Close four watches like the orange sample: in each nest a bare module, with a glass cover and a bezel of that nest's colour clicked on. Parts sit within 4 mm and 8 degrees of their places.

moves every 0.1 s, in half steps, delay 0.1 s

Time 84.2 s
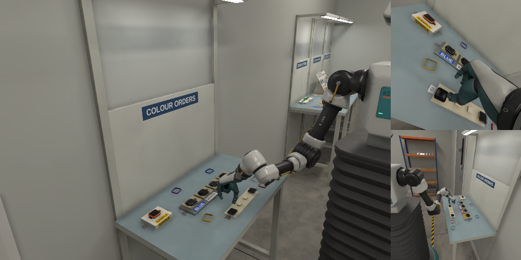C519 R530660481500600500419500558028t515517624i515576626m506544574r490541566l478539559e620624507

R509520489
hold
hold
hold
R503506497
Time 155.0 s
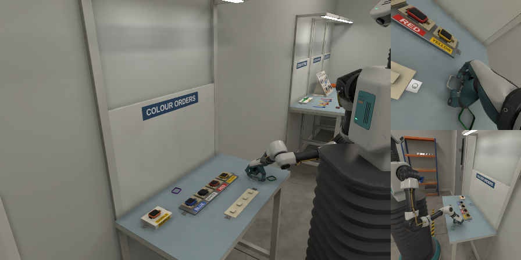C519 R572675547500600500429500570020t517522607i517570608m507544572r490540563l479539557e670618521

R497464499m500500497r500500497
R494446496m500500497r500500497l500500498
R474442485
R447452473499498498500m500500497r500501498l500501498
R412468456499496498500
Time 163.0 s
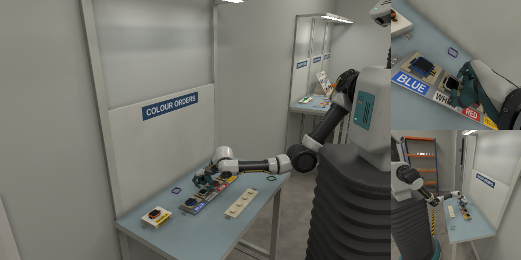C519 R504667514500600500420500560020t517522607i517572608m507543573r490540563l479539557e603616486

hold
R502490499t499493502i499506502l500500502
R504470499t499489510i498515515r500501501
R506446500t500481516i499524517
R519420500t500480515i500519513
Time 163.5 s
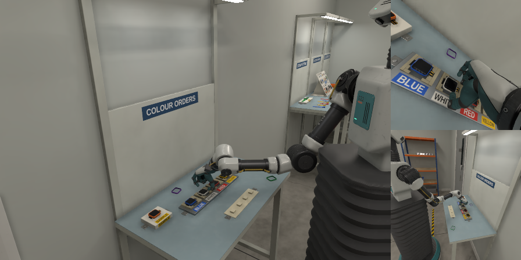C519 R504664514500600500420500560035t516513613i515584618m506543575r490540566l479539560e603616486

R539402502t500484508
R563402506t499492502i500502501
R581414509
R594428511
R597440512
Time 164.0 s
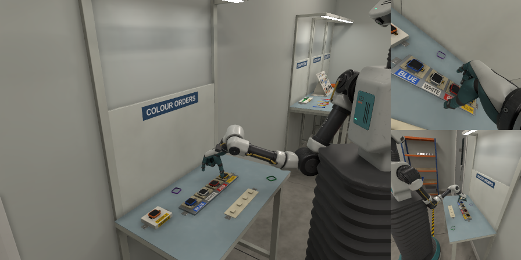C519 R517642515499600500420499560061t515495624i515599626m506543575r490541566l479539560e610620485

R581454509
R559468506
R530482501
hold
hold
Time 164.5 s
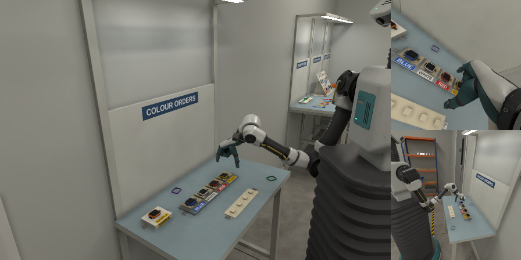C519 R532634518500600500420500560061t515495624i515599626m506543575r490541566l479539560e620624487

hold
hold
R502498499
hold
hold
hold
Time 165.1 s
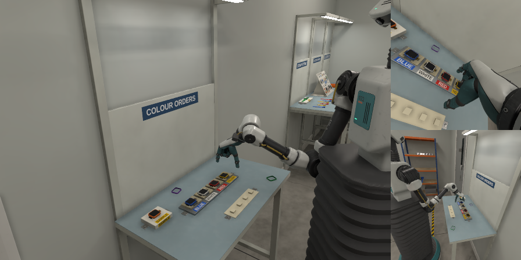C519 R532634518500600500420500560061t515495624i515599626m506543575r490541566l479539560e620624487

hold
hold
hold
hold
hold
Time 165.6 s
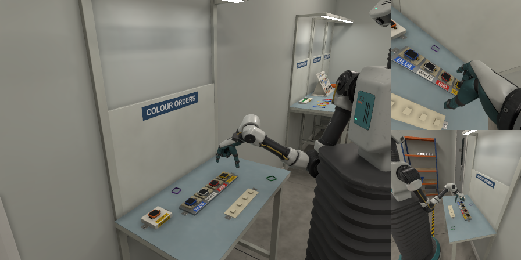C519 R532634518500600500420500560061t515495624i515599626m506543575r490541566l479539560e620624487

hold
hold
hold
hold
hold
